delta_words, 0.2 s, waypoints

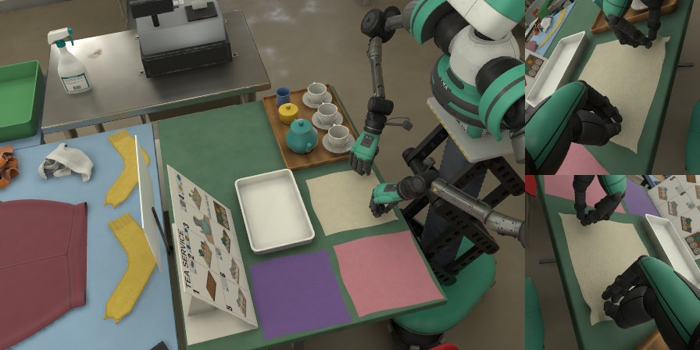R 255 1252 1156, 2 100 0, -55 1 -84, 1, tips 13 36 122, 22 49 125, 3 53 126, -13 53 122, -28 55 110. L 286 1252 992, 0 100 -1, 86 -1 -51, 0, tips 14 -42 124, 22 -53 126, 4 -52 125, -13 -53 122, -28 -55 110. Base. Camera 1282, -5 73 68, 100 7 0

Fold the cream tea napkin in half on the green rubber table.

R left 11 up 3 away 2 cw 4 open 59t501468501i500537501m500535500r499531500l501530500 L left 7 up 3 near 2 ccw 4 open 56t500536500i501468501m500469501r500470500l500468500 B500500500
